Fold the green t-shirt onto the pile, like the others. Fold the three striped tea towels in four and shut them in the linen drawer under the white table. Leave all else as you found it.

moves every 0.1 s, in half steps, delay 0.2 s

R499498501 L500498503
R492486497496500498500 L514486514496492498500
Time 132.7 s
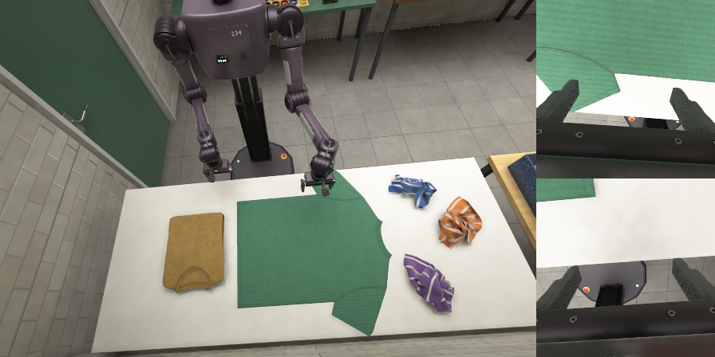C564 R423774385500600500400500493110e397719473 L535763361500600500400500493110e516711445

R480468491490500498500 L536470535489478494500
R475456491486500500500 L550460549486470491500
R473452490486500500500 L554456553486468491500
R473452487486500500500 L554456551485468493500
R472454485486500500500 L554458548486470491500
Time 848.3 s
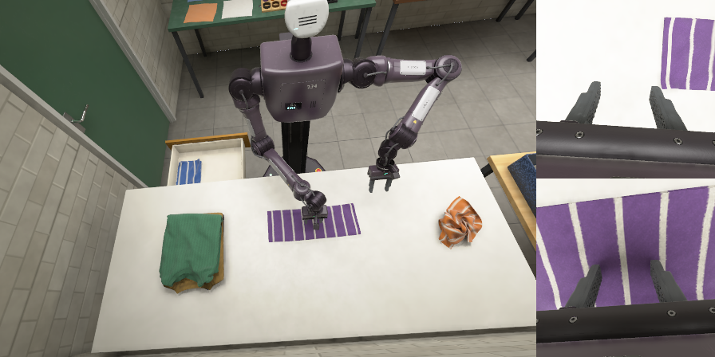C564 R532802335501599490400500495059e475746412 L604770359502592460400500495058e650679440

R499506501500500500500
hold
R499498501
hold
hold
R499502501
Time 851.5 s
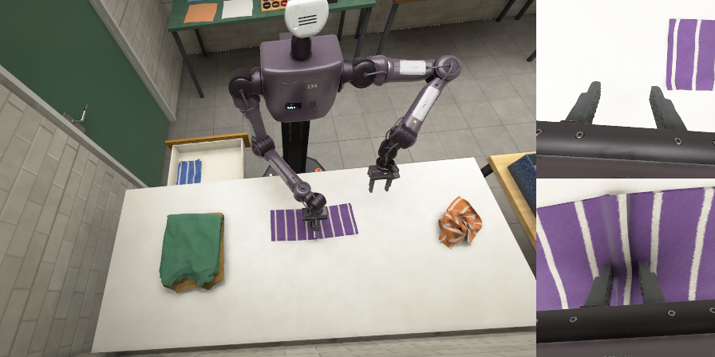C564 R532805335501600491400500495030e476746411 L604770359502592460400500495058e650680440

R496508504501500501497
hold
R497508503500500500492
hold
hold
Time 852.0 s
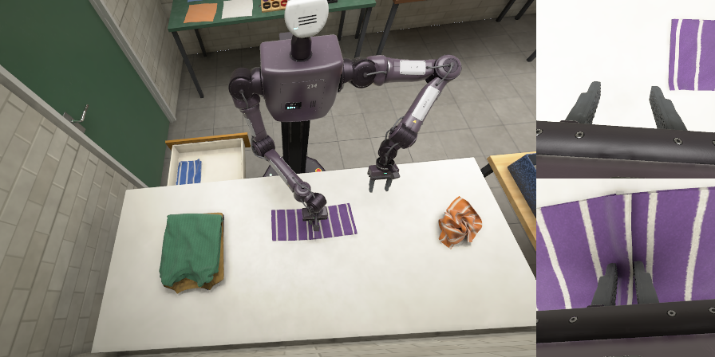C564 R532805334500600491400500495014e476745411 L604770359502592460400500495058e650680440

hold
R496508504501500501495
hold
R493508504500502500497
hold
hold
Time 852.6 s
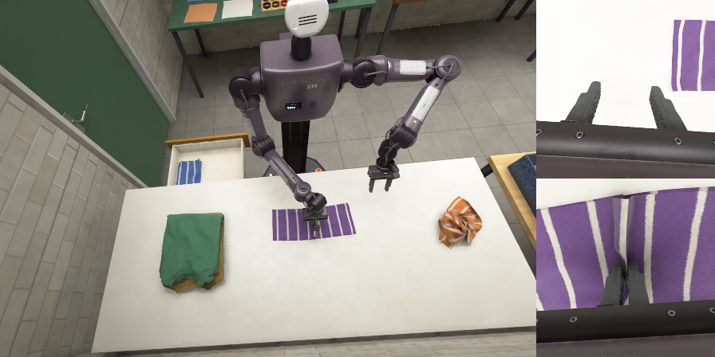C564 R532805334500600491400500495006e476745411 L604770359502592460400500495058e650680440

hold
R494508503501500501497
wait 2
R499498501
Re500494486
R499500501
Re498492480
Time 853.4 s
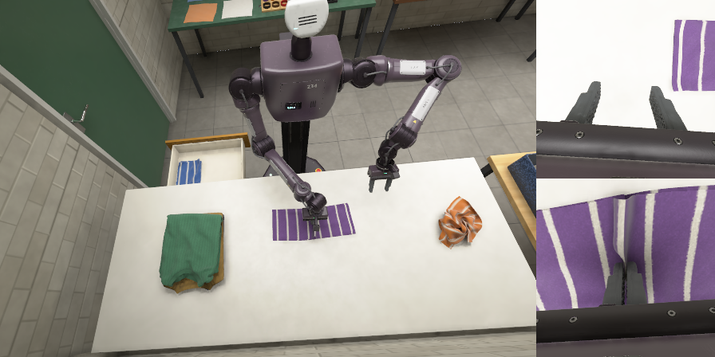C564 R532804335500600491400500495003e476745411 L604770359502592460400500495058e650680440

Re496490473
Re498488472
Re501486472
Re501484469
Re498482466
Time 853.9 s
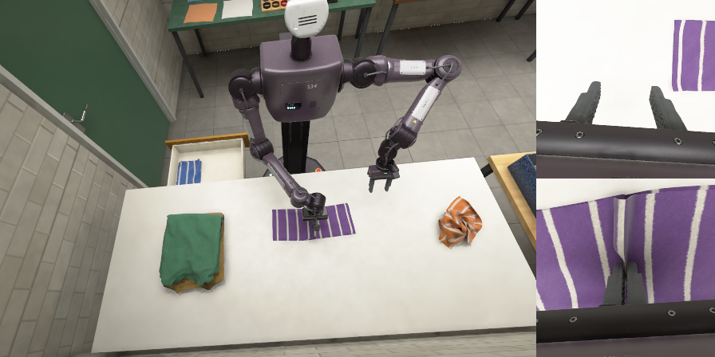C564 R532804334500600491400500495003e474744405 L604770359502592460400500495058e650679440

Re498480463
Re495478460
R499500501e494474459
Re492472457
Re492470457
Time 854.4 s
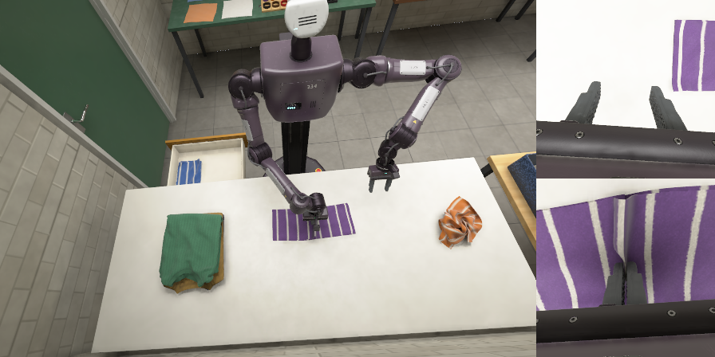C564 R532804334500600491400500495003e473739397 L604770359502592460400500495058e650679440

Re491468459
Re491464459
Re491464459
Re494462462
Re495462463
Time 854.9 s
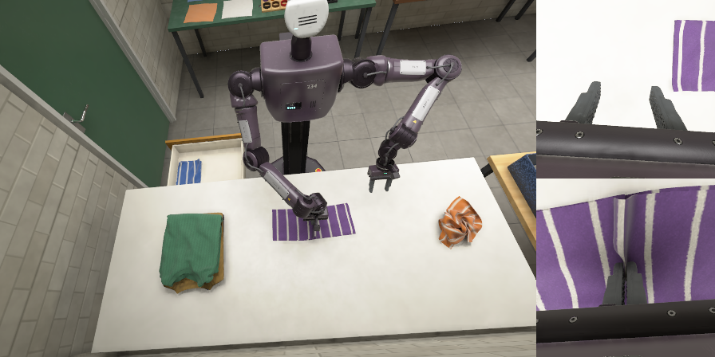C564 R532804334500600491400500496003e470731386 L604770359502592460400500495058e650679440

Re498460466
Re501460469
R499498501501498499500e501460472
R496484504502498490500e476476481
R494468506502500479500e449494493
